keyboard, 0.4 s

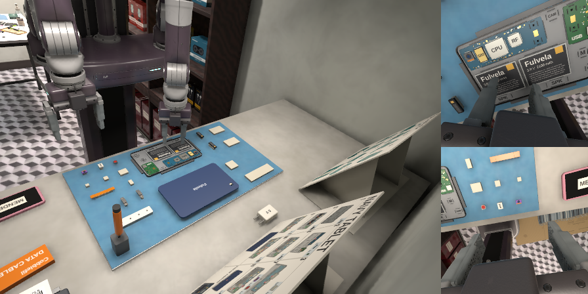R -304 424 570, 0 100 0, -76 0 -65, 94. L -80 525 708, 0 100 1, -99 0 -15, 46. Base. Camera 578, 9 60 79, 99 -14 0

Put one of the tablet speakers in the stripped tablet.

L> d30 f2 w31 q45
